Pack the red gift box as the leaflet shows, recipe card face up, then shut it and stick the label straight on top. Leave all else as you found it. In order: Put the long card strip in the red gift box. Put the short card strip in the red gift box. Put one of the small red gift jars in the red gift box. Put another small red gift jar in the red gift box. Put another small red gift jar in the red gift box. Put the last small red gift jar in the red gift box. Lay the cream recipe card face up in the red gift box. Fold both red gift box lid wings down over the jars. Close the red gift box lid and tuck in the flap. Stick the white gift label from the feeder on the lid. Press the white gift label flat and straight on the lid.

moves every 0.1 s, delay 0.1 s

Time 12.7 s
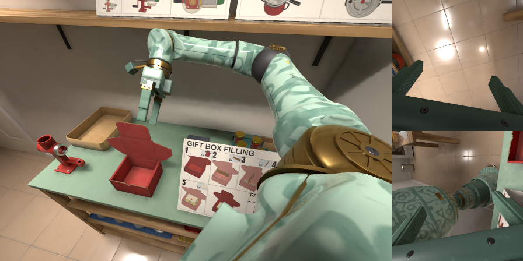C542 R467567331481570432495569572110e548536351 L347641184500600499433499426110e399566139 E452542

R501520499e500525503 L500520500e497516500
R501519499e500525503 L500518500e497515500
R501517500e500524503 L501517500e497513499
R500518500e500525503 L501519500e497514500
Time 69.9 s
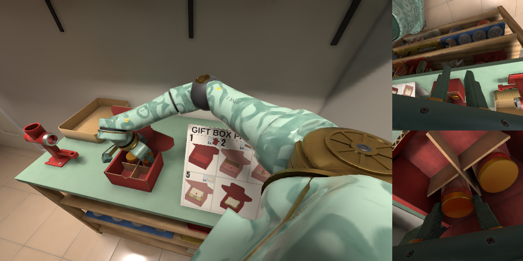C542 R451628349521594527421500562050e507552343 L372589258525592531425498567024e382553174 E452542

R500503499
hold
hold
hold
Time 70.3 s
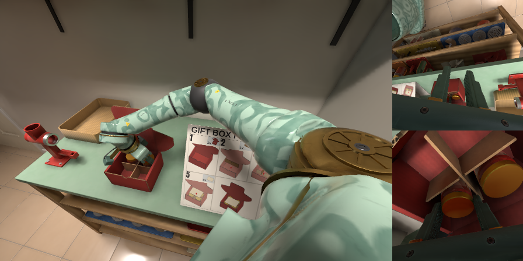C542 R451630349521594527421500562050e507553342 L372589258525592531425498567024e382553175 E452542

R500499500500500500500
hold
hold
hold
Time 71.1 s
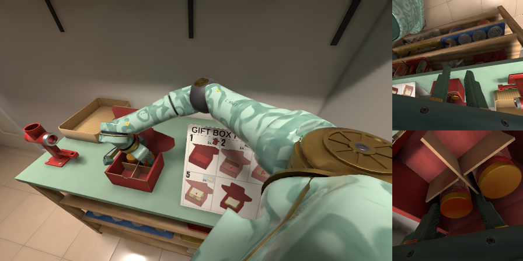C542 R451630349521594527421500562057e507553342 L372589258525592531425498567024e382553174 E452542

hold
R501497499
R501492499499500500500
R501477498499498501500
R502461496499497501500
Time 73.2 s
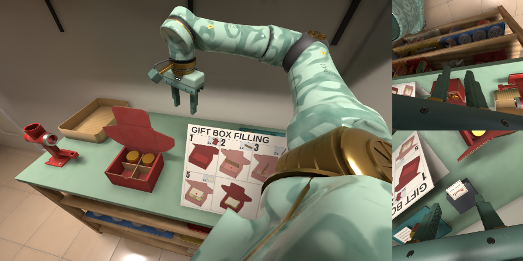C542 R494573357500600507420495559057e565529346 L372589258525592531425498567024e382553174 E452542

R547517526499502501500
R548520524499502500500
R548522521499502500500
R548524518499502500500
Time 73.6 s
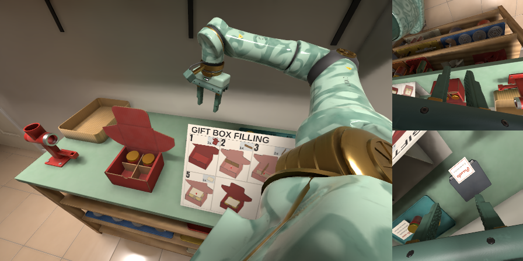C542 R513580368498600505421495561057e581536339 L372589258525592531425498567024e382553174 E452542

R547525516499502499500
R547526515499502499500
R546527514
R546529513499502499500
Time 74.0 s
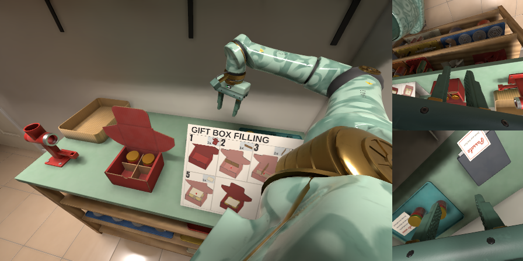C542 R533591375498600503423496563057e592543331 L372589258525592531425498567024e382553174 E452542

R545531511
R544532510499502499500e514509483
R542534509499502499500e511510486
R539537508499503499500
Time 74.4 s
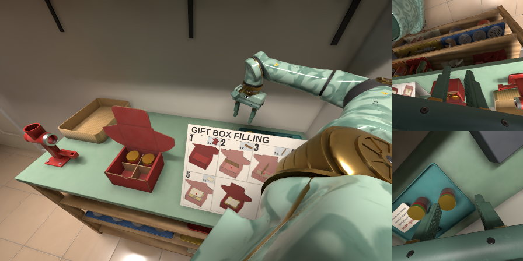C542 R552604380498600501424498565057e599546324 L372589258525592531425498567024e382553174 E452542

R529534505
R516528502500501499500
R506517501
R501507500500500499500
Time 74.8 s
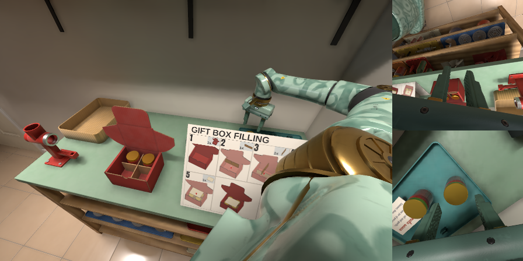C542 R564618382499600500426500567057e601548321 L372589258525592531425498567024e382553174 E452542

hold
hold
hold
hold
hold
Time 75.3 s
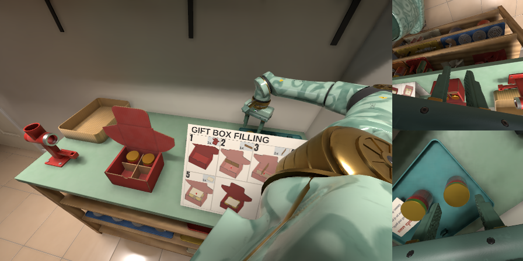C542 R564620382500600500426500567057e600548322 L372589258525592531425498567024e382553174 E452542

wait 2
R499500501
R497500503 B500502497
R494500506500499500500 B500505493
R492499509500498500500 B499507490
R489499512500497500500 B499509487
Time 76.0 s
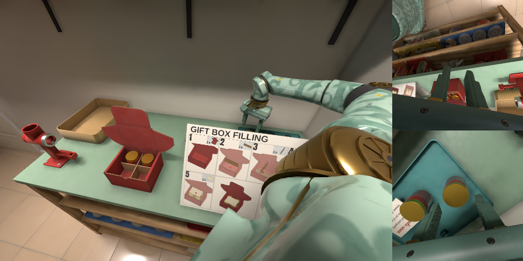C542 R562620384500600500425500566057e599547324 L372589258525592531425498567024e382553174 E452542

R488499514500496500500 B499512484
R486499516500496500500 B500514481
R483499517500496500500 B500515479
R482500519501496500500 B499515478
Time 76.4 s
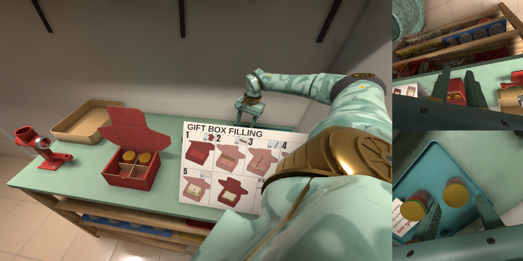C542 R557620391500600499422501562057e593545331 L372589258525592531425498567024e383553174 E452542

R482500519501495500500 B499515478
R484499517500495501500 B499515479
R484499516500496500500 B499515480
R485500514500497500500 B499513481
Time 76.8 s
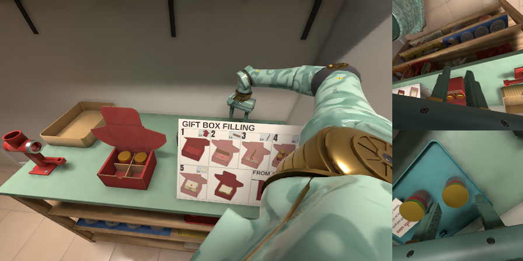C542 R550620398500600499418500557057e583542339 L372589258525592531425498567024e383553174 E452542

R486500512501497500500e481494512 B499511484
R490500510501497500500 B500509487
R493499508 B500507491
R496500504500499500500 B500504495
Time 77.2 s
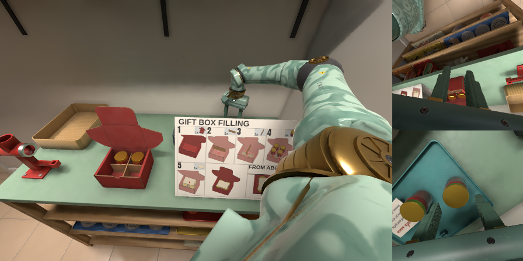C542 R545620403500600500416500554057e576540342 L372589258525592531425498567024e382553174 E452542

R498499501
hold
hold
hold
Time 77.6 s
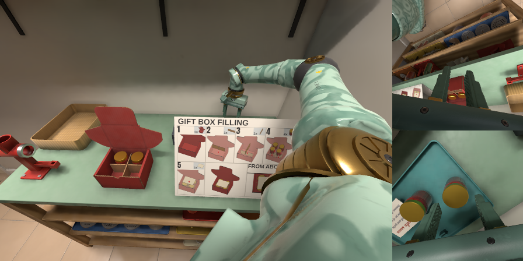C542 R544620404500600500415500553057e574540343 L372589258525592531425498567024e382553174 E452542

R502506499500500500511
R504514499
R504520499
R503521499
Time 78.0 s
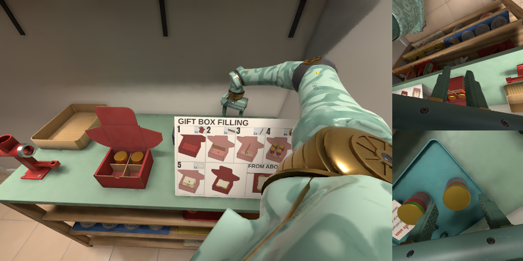C542 R545623404500600500415501553068e573541343 L372589258525592531425498567024e382553174 E452542

R502517499
R501512499
hold
hold
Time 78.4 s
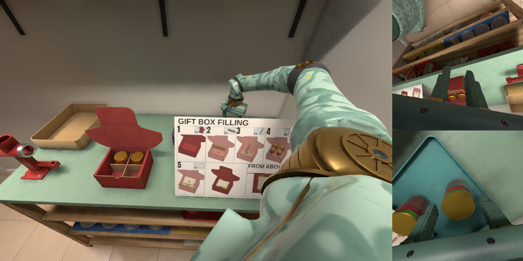C542 R545630404500600499415501553068e571543344 L372589258525592531425498567024e382553174 E452542

R500500500
R500500500
R500500500501500500460
R500499500501500500460
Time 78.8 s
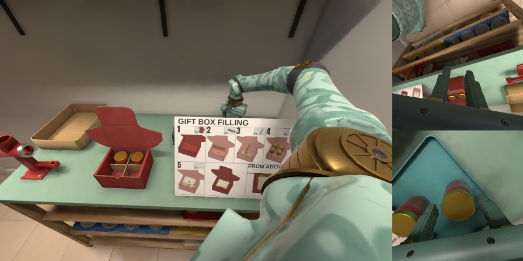C542 R545630404500600500415500553068e571543344 L372589258525592531425498567024e382553174 E452542

R501499500500500500460
R501499499500500500490
R500499499500500500490
R500499500500500500490
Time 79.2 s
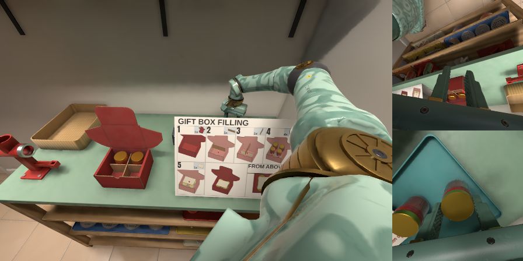C542 R545630404500600500415500553049e572543344 L372589258525592531425498567024e382553174 E452542

hold
hold
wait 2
R500494499
R500486499e508501497
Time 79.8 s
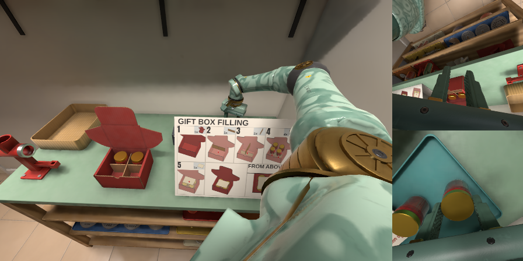C542 R545630404500600500415500553049e571543344 L372589258525592531425498567024e382553174 E452542

R501473499
R500461499
R491454497500500502500
R482454494500499502500
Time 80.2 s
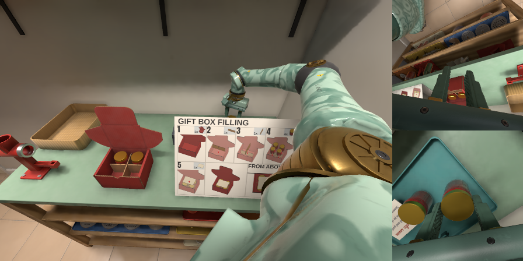C542 R545620403500600500415500553049e576542342 L372589258525592531425498567024e382553174 E452542

R470459490500499502500
R461466487500499502500
R456471485499499502500
R454473483499499502500
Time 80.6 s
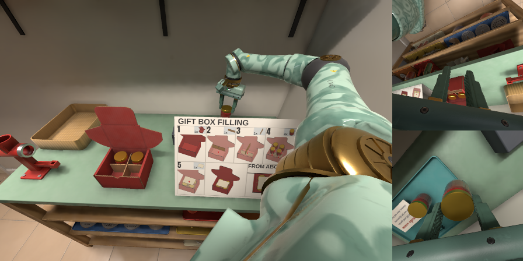C542 R534604400497600501415497552049e577538341 L372589258525592531425498567024e382553174 E452542

R454475482500499502500
R454476481501499502500
R455477480500499502500
R455477478500499502500
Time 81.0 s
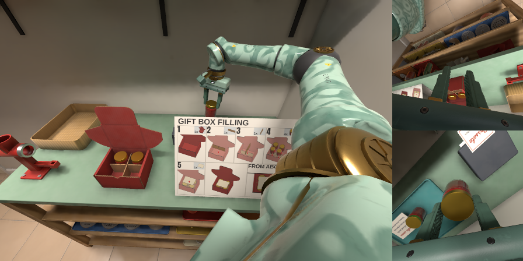C542 R515593393495600501414495551049e571535344 L372589258525592531425498567024e382553174 E452542

R456477477500499502500
R457478475500499502500e479485504
R458478472500499502500e478484504
R460478470499498501500e477488504
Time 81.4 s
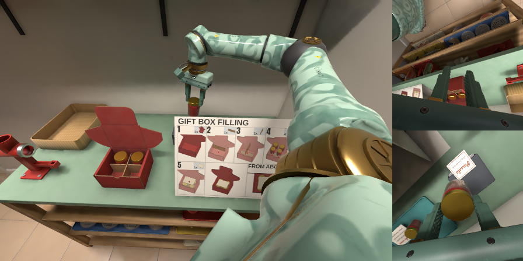C542 R499585385493600501414494550049e563530346 L372589258525592531425498567024e382553174 E452542

R462479467499498501500e478490503
R464480465
R466482462499499501500
R466484460
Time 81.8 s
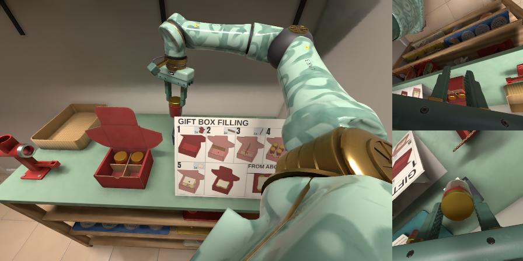C542 R480576371492600501413493548049e553525348 L372589258525592531425498567024e382553174 E452542

R466489459499498500500
R466494459499498499500
R464501461499499499500
R461507465499500499500
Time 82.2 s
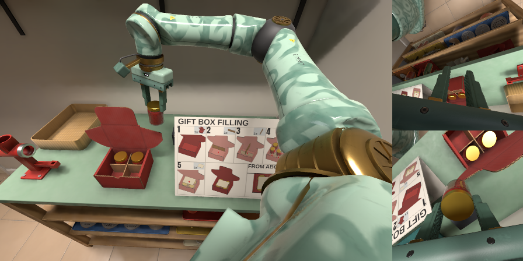C542 R465572354493600499412494547049e541521348 L372589258525592531425498567024e382553174 E452542

R458514471499499499500
R457519477500499499500
R457524482500500499500
R457527485
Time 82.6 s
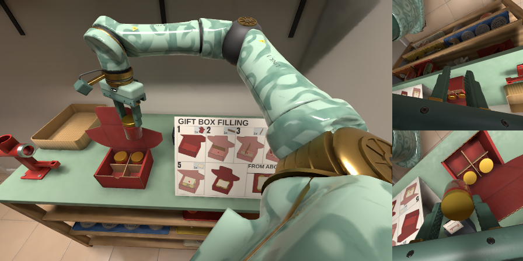C542 R448577342495600499411496546049e523522346 L372589258525592531425498567024e382553174 E452542

R459530489500500499500
R461533491501500499500
R464538494501500499500
R469540496501501499500
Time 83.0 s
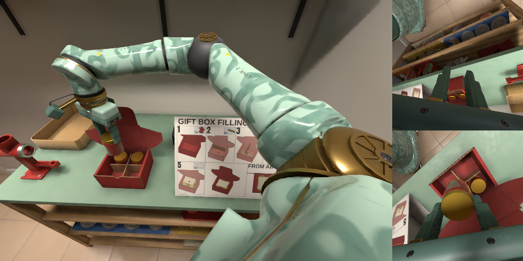C542 R431590337498600499411499546049e504529341 L372589258525592531425498567024e382553174 E452542

R481536499501501499500
R491528500501500499500
R498515502
R500505501
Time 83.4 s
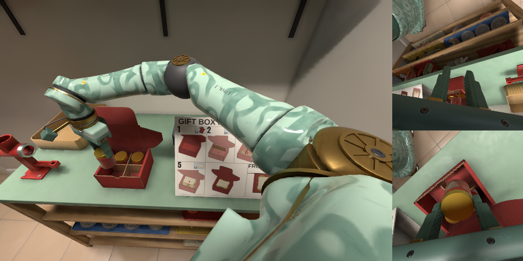C542 R421604335500600499412500547049e493538335 L372589258525592531425498567024e382553174 E452542

hold
hold
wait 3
R502498500
hold
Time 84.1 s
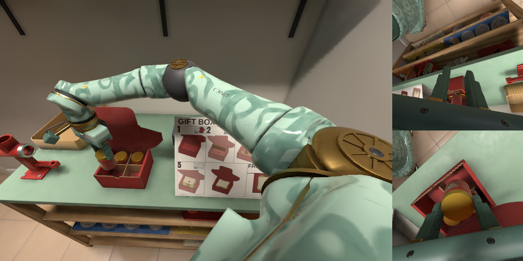C542 R421606336500600500412500547049e493539334 L372589258525592531425498567024e382553174 E452542

hold
hold
R499505498
R499513496
R500523497
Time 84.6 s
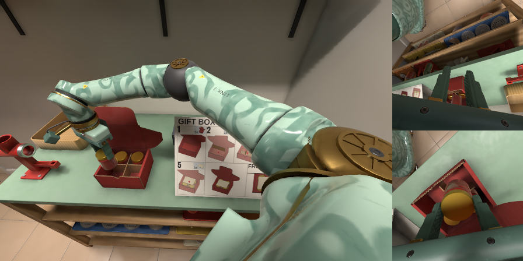C542 R421607336500600500412500547049e493539334 L372589258525592531425498567024e382553174 E452542

R501529499
R501533500
R501533500
R501530500
